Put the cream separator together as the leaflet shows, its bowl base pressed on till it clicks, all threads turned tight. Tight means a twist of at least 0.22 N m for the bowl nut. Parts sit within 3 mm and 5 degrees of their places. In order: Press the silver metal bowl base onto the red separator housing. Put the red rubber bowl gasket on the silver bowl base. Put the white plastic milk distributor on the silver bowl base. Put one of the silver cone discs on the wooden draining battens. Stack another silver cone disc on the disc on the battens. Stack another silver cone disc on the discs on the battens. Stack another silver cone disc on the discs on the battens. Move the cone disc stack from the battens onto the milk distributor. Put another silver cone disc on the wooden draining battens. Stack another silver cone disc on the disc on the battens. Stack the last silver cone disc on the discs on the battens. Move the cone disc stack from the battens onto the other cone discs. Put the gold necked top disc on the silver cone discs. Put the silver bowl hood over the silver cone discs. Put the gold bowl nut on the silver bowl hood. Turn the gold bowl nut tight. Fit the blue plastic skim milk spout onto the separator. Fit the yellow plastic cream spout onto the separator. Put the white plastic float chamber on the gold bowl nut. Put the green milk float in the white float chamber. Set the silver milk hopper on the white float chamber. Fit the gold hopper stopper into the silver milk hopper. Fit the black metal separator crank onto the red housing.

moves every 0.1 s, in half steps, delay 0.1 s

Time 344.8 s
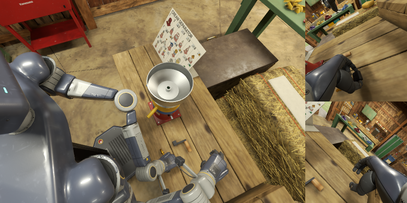C567 R562663251520597516577475558032t515524624i524570625m506570625r490540566l478539560e485674197 L525705243509598485415500448017t515476624i515431626m506456570r490459563l479461557e472633307

L485436521e511468533
L485436521e510468532
L483438523e508466531
L486438520
L490436515
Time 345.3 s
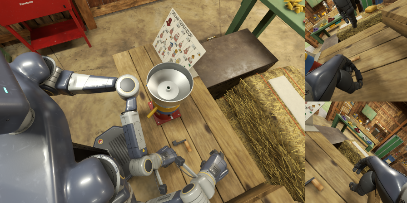C567 R562663251520597516577475558032t515524624i524570625m506570625r490540566l478539560e485674197 L521688249509598485415500448017t515476624i515431626m506456570r490459563l479461557e476623317

L505434510500500500500
L520432504498502499500
L535420506495502496500e502460513
L541406511493504496500e501452514
L537400518493504496500e499456523
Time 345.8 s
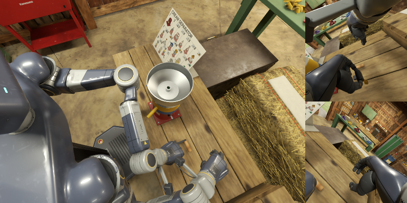C567 R562663251520597516577475558032t515524624i524570625m506570625r490540566l478539560e485674197 L527668251511598482414500449017t515476624i515431626m506456570r490459563l479461557e476615322

L533400526494504495500e495454530
L527400533494506495500
L520400541494506498500
L514402549494504498500
L509404555493504496500e484460550
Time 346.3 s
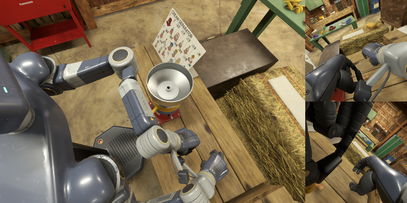C567 R562663251520597516577475558032t515524624i524570625m506570625r490540566l478539560e485674197 L535640260513596476412500453017t515476624i515431626m506456570r490459563l479461557e475602331

L502408559493504496500e479460556
L495410564495504496500e477468554
L491414569495504496500e475472555
L489416572494504498500e472474555
L485420574494502498500e469474552
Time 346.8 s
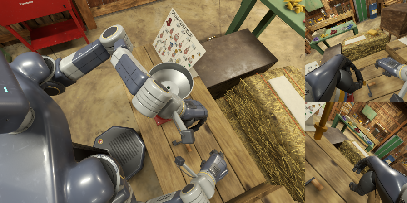C567 R561663251520597516577475558032t515524624i524570625m506570625r490540566l478539560e485674197 L536616277515594470410500457017t515476624i515431626m506456570r490459563l479461557e469593346

L479422577494502498500
L475428581496504499500
L473436585496504499500
L469450592494504498500e454498563
L466466599494504498500e447508568
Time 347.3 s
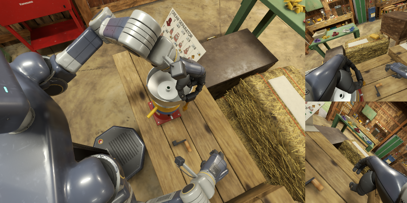C567 R562663251520597516577475558032t515524624i524570625m506570625r490540566l478539560e485674197 L530596299516592465409500459017t515476624i515431626m506456570r490459563l479461557e459588362

L463482602494502498500e445520568
L461494598496502499500
L464506585497504497500
L473518566
L483534538497502500500
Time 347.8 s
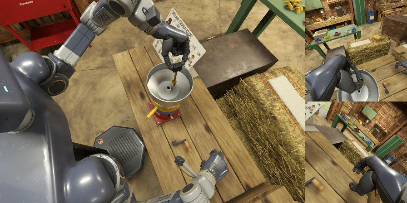C567 R561663251520597515577475558032t515524624i524570625m506570625r490540566l478539560e485674197 L521594325517590460407500462017t515476624i515431626m506456570r490459563l479461557e444594380

L493550515
L496556505e487536515
L497554500e487528512
L497548500e494530508
L497536500e495526506
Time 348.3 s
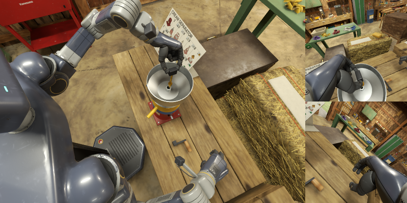C567 R562663251520597516577475558032t515524624i524570625m506570625r490540566l478539560e485674197 L520608329516590459407500463017t515476624i515431626m506456570r490459563l479461557e439605385

L497518500
L496504499
hold
hold
L496496505
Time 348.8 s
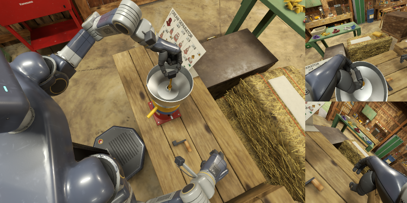C567 R561663251520597515577475558032t515524624i524570625m506570625r490540566l478539560e485674197 L520612329516590459407500463017t515476624i515431626m506456570r490459563l479461557e438608386

L494496510
L492494512
L494496510
L496504507
L496514502
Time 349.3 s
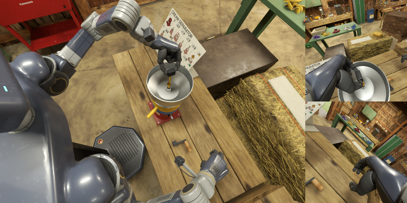C567 R561663251520597515577475558032t515524624i524570625m506570625r490540566l478539560e485674197 L519611331516590459407500463017t515476624i515431626m506456570r490459563l479461557e437608387

L497520497503500500500
L498520493506500500500
L499516492507500501500
L499514492507500501500
hold
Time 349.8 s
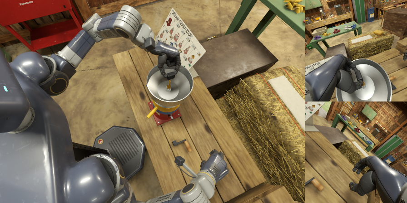C567 R561663251520597515577475558032t515524624i524570625m506570625r490540566l478539560e485674197 L519617330516592463407501463017t515476624i515431626m506456570r490459563l479461557e437610387

hold
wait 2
Li501503499r500500499
Lt500499500i500501500r500500499
L496500499t500501500i500499500r500500501
Lt500502500i500498500r500500501
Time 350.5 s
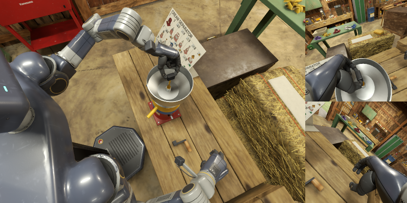C567 R561663251520597515577475558032t515524624i524570625m506570625r490540566l478539560e485674197 L519617330516592464407501463017t515476624i515431626m506456570r490459563l479461557e438610387

Lt500504500i500496500
L497498500t500505500i500495500
Lt500505500i500493500m500500502r500500501l500500501
Li500496500r500500502l500500502
Lm500500503
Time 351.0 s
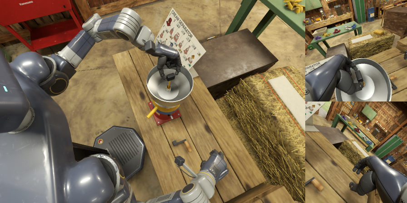C567 R561663251520597515577475558032t515524624i524570625m506570625r490540566l478539560e485674197 L519617329516592464407501463025t515481625i515425626m506456571r490459564l479461557e438610387

hold
L497496500r500500501l500500501
L497484500m500500501
L493470505502500501500
L475470521504498501500e484478507
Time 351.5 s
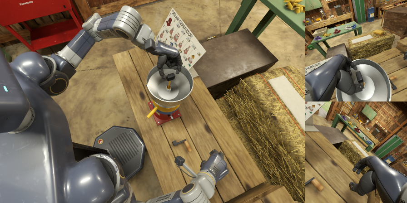C567 R561663251520597515577475558032t515524624i524570625m506570625r490540566l478539560e485674197 L519615330516592464407501463028t515483625i515423626m506457574r490459566l479461559e438609387

L455482541507496498500e455490522
L440504559510494498500
L430524567511494499500
L429534568511494499500
Re500500503 L430538567510494498500e412540523
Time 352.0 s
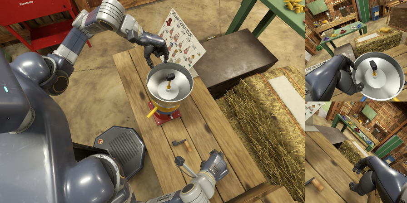C567 R561663251520597515577475558032t515524624i524570625m506570625r490540566l478539560e486674197 L505616344518594473409505459028t515483625i515423626m506457574r490459566l479461559e425609392

L432542565511492499500e410540516
L433544564513492500500e411542509
L433544564513492500500e409550502
L434546565512492502500e411552493
L436546563512492502500e411550485
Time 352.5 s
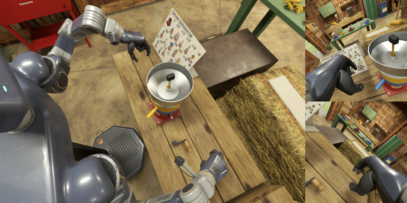C567 R561663251520597516577475558032t515524624i524570625m506570625r490540566l478539560e485674198 L487628363521597485413511453028t515483625i515423626m506457574r490459566l479461559e400622396

L434546562511492499500e407556474
L434546562511492499500e410558463
L434548562512492502500e417556456
L436548563512492502500e422556447
L437548562511492499500e427556438
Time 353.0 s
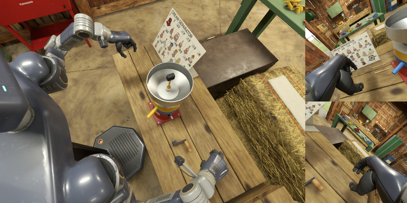C567 R561663251520597515577475558032t515524624i524570625m506570625r490540566l478539560e485674198 L469641381521598496416516448028t515483625i515423626m506457574r490459566l479461559e375638387

L435546561511492499500
L434546562512492502500
L436548563512492502500
L437548562511492499500e461544425
L440542559511494499500e475542431
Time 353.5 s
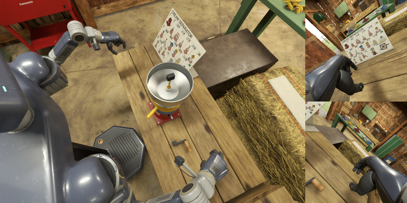C567 R561663251520597515577475558032t515524624i524570625m506570625r490540566l478539560e486674197 L452655399521597508420522444028t515483625i515423626m506457574r490459566l479461559e358654368

L446536551510494501500e504552440
L462528536507494501500e522552456
L475518523e525540471
L487508510e516520487
L496502502502500501500
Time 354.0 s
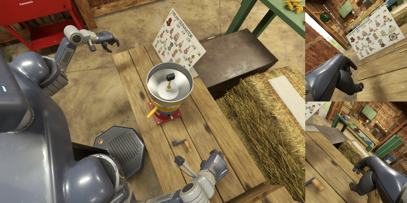C567 R561663251520597515577475558032t515524624i524570625m506570625r490540566l478539560e486674198 L441663410521597515423526442028t515483625i515423626m506457574r490459566l479461559e359666353

hold
hold
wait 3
L500500497
hold
hold
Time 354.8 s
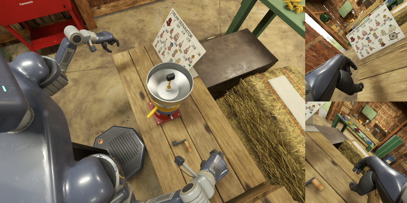C567 R561663251520597515577475558032t515524624i524570625m506570625r490540566l478539560e485674198 L441663410520597516423526442028t515483625i515423626m506457574r490459566l479461559e359667353

L498498499
hold
R498504499 L498502499
R498516499e498516499 L498516499e500518500
R498532499e500532497 L498534499e500534500
R498544499e496544502 L498546499e501546496
R498548499e493546505 L498548499e504546493
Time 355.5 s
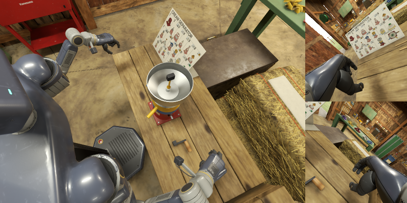C567 R561667251520597515577475558032t515524624i524570625m506570625r490540566l478539560e485677198 L441667410520597516423526442028t515483625i515423626m506457574r490459566l479461559e359671352

R498544499e496544502 L498542499e503542497
R498538499e499540502 L498538499e500540500
R498536499e501538498 L498536499e499538502
R498526499e509532492 L498526499e497532510
Re511516491 Le495516512
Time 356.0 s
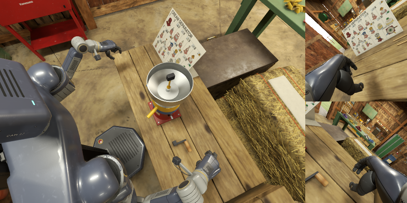C567 R561679251520597515577475558032t515524624i524570625m506570625r490540566l478539560e484689198 L441680410520597516423526442028t515483625i515423626m506457574r490459566l479461559e360683351

R498500499
hold
hold
hold
R496502502498494499500i500501500
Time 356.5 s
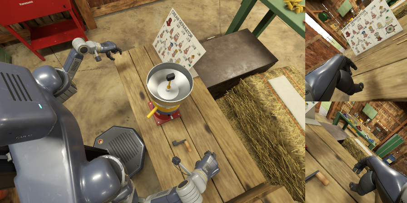C567 R561680251520597515577475558032t515524624i524570625m506570625r490540566l478539560e485691197 L441681410520597516423526442028t515483625i515423626m506457574r490459566l479461559e359685353

R494506508497488497500t500505499i499499500m500498500r500500499l500500499e498510514
R490510512495482496500t500501500m500499500r500501500l500499500e498518524 L498500499
R487514515492474494500t500504499m500498499r500500499
R484516518492470491500t500508499i500496500m500496499r500500498l501500498
R482516519494468492500t500501500i500501500m500499500r499500500l501500500e494510516
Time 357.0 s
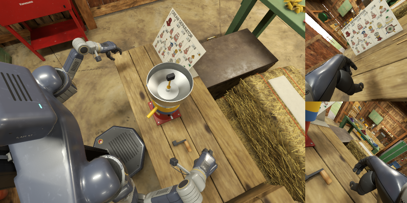C567 R559683254521597514567475569028t515526624i523569625m506569625r490540566l478539559e485693200 L441681410520597516423526442028t515483625i515423626m506457574r490459566l479461559e359685353

R480516520492466494500t500496501i501501500m500501501r500500501e499512523
R482518521491466492500m500503501
R483520520492466491500
R482520519493466489500
R482520519496466489500
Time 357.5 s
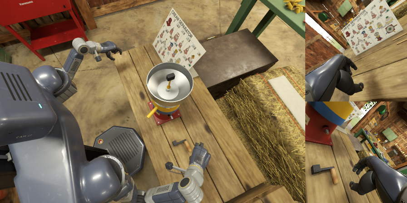C567 R555688260525596514540476589029t515525624i524570625m506569625r490540566l479539559e484696204 L441681410520597516423526442028t515483625i515423626m506457574r490459566l479461559e359685353

R482520519496466489500
R483520520496466489500
R482520521496466489500
R482520519496466489500
R482520519498466490500
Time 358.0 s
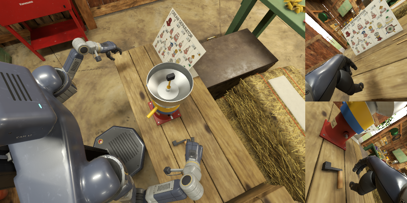C567 R550693266530594519506478597030t515525624i524570625m506570625r490540566l479539559e482697206 L441681410520597516423526442028t515483625i515423626m506457574r490459566l479461559e359685353

R482520519501466490500
R483522517502466488500
R483520517502466488500e503498497
R484518515501468490500
R488516511501470490500
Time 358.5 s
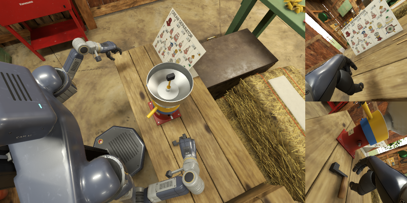C567 R546699272532590529472479594030t515525624i524570625m506570625r490540566l479539559e482697207 L441681410520597516423526442028t515483625i515423626m506457574r490459566l479461559e359685353

R492514509501474490500
R494516508500486494500
R492520506501494498500
R493514505
hold
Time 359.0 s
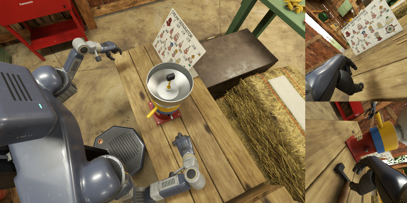C567 R544704275532588536453481587030t515525624i524570625m506570625r490540566l479539559e482698207 L441681410520597516423526442028t515483625i515423626m506457574r490459566l479461559e359685353

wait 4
R500500497
hold
hold
hold
R500516497500502500500
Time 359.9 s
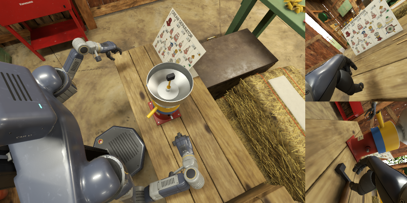C567 R543705275532588536453481587030t515525624i524570625m506570625r490540566l479539559e482698208 L441681410520597516423526442028t515483625i515423626m506457574r490459566l479461559e359685353

R498532499
R500534500500502500500
R500530500
R498520499
hold
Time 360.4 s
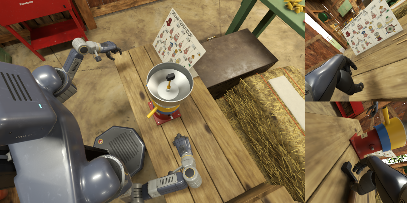C567 R544712275532588535455481587030t515525624i524570625m506570625r490540566l479539559e478700211 L441681410520597516423526442028t515483625i515423626m506457574r490459566l479461559e359685353

hold
hold
Rt501505500i500496500m500495500
hold
Rm500495500
Rt501504500i500496500m500495500
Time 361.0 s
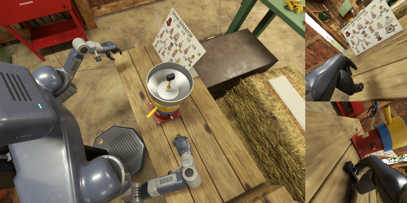C567 R544713275532588535455482587022t514529624i524566625m506565625r490540566l479539559e477700211 L441681410520597516423526442028t515483625i515423626m506457574r490459566l479461559e359685353

Rm500495500
Rt501503500i500496500m500495500
Rt501504500i500496500m500495500
Ri500496500m500495500
Rt501504500i500496500m500495500
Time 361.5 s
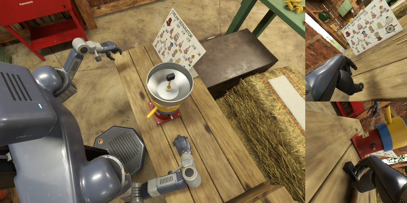C567 R544713275532588535455481587011t515533624i524561625m506558626r490540566l479539559e477700211 L441681410520597516423526442028t515483625i515423626m506457574r490459566l479461559e359685353

Rt500504500i500496500m500499499
Rt500499500i500496500m500500499
Ri499496500
Rt501504499i499499500m500496499
Rt501511497i499498498m499494498r500501498l500501498
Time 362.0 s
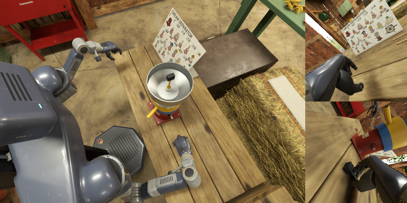C567 R543713275532588535455481587009t514533624i524556626m507557625r490540566l479539559e477700211 L441681410520597516423526442028t515483625i515423626m506457574r490459566l479461559e359685353

Rt502516496i499496498m499493498r500500497l500500497
Rt502514496l501500497
Rm500493497r500500497l501500497
Rt501512496i499494498m500492496r500500497
Rl500500498
Rr499500497l500500498
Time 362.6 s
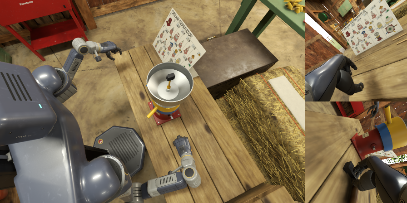C567 R544713275532588535455481587006t515536624i524557625m507556625r491540561l479539555e477700211 L441681410520597516423526442028t515483625i515423626m506457574r490459566l479461559e359685353

hold
R500490497r500501497l500501498
R500474497
R503464497500504500500e517490480
R505462494500508503500i499495498m499494497r499501499l500501499
R508462488500516506500
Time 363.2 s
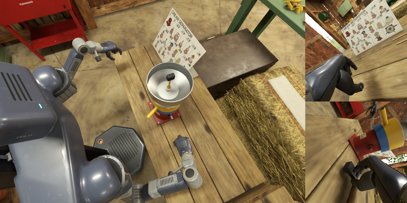C567 R544708275532588535456482588005t515536624i524557625m507556625r491541558l479540552e479699209 L441681410520597516423526442028t515483625i515423626m506457574r490459566l479461559e359685353

R509462484501526508500
R511462481499534510500r500501499l500501499
R515460479498536512500
R517456477500536513500
R515456479500536513500
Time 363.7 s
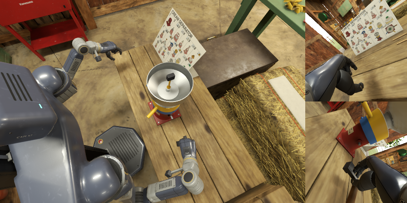C567 R547698270532591526481479596005t515536624i524557625m506556625r490542556l478542551e482698207 L441681410520597516423526442028t515483625i515423626m506457574r490459566l479461559e359685353

R515456479501534511500
R517456477504534511500
R517456477504536511500e517484480
R517456477504536511500e518482479
R515456476507536511500e520482483
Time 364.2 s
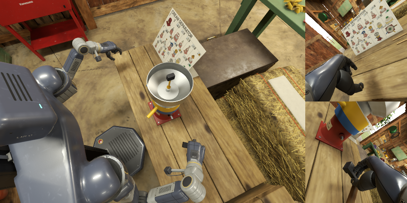C567 R552686264528594517517477596005t515536624i524557625m506556625r490542556l478542551e487694202 L441681410520597516423526442028t515483625i515423626m506457574r490459566l479461559e359685353

R517458477507536511500
R517458477507534511500
R515458476508534509500t499513496r500501499
R515458476508536509500
R515458476509536508500
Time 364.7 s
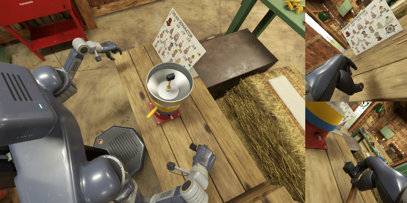C567 R556674257523596515550475583005t515536624i524557625m506556625r490542556l478542551e493689198 L441681410520597516423526442028t515483625i515423626m506457574r490459566l479461559e359685353

R515460476509534508500
R514464478508530506500
R513470482506526505500
R508478488505518504500
R504488493503510503500e505488491
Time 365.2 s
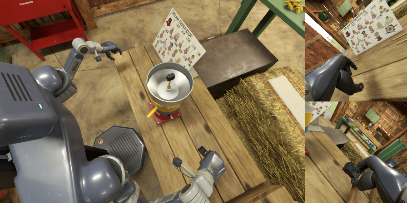C567 R561664252521597515574474562005t514535625i524556625m506556625r490543556l478542551e498683195 L441681410520597516423526442028t515483625i515423626m506457574r490459566l479461559e359685353

R501494496
hold
hold
B500499501
B498495510
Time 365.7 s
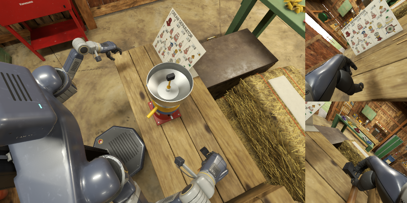C567 R561663251520597516577474558005t514535625i524556625m506556625r490543556l478542551e499682194 L441681410520597516423526442028t515483625i515423626m506457574r490459566l479461559e359685353

B495487527
B493478544
B491472555
B491470559
B491472556
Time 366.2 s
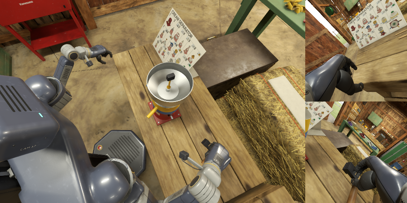C567 R566663262518597518568474569005t514535625i524556625m506556625r490543556l478542551e510682196 L424681402518597519432526431028t515483625i515423626m506457574r490459566l479461559e352685336

B493478546
B495486530
Rt500513495i499497499
hold
hold
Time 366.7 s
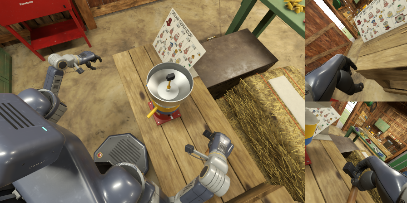C567 R569663271515597521559474576005t514536624i523557625m506556625r490543556l478542551e524682200 L411681393516597521441526424028t515483625i515423626m506457574r490459566l479461559e347685316

hold
hold
hold
hold
hold
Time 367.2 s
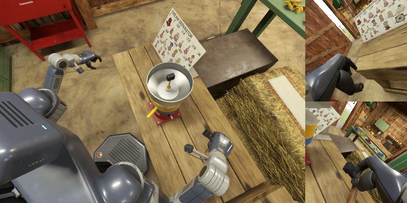C567 R569663271516597520559474576005t514536624i523557625m506556625r490543556l478542551e523682200 L411681394516597521440526424028t515483625i515423626m506457574r490459566l479461559e347685317

E497498
E480487
E455471
E437459
E439460
hold
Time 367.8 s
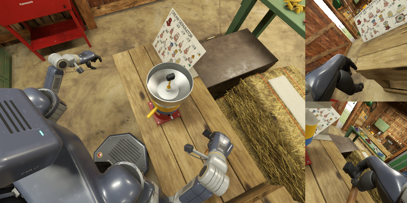C567 R569663271516597520559474576005t514536624i523557625m506556625r490543556l478542551e523682200 L411681394516597520440526424028t515483625i515423626m506457574r490459566l479461559e347685317

hold
hold
hold
hold
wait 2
R496502499502496504500
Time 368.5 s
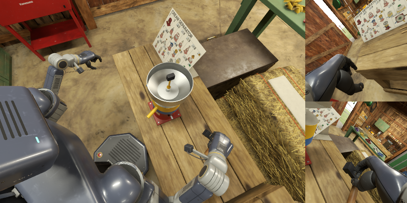C567 R569663271516597520559474576005t514536624i523557625m506556625r490543556l478542551e523682200 L411681394516597520440526424028t515483625i515423626m506457574r490459566l479461559e347685317

R490508502504492508500
R487514507506486512500
R484520507506480518500
R481526511508478522500
R480528512510476523500
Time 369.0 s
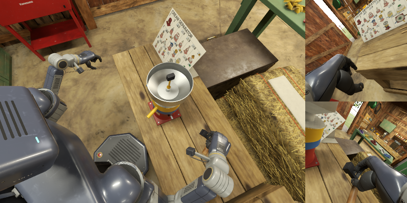C567 R566666273504597525553477581005t514536624i523557625m506556625r490543556l478542551e522684201 L411681394516597520440526424028t515483625i515423626m506457574r490459566l479461559e347685317

R478528511510476523500
R477528512508476525500t499513496
R477530512507474523500
R477530512507474523500
R479530514506476525500
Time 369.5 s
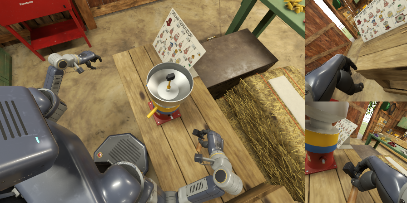C567 R559674277476592530538480591006t514536624i523557625m506556625r490543556l478542551e520687205 L411681394516597520440526424028t515483625i515423626m506457574r490459566l479461559e347685317

R479532514501476527500
R477532515501476527500
R477532515503478525500
R477534515501478524500e510498513
R477534515500476526500e513496513
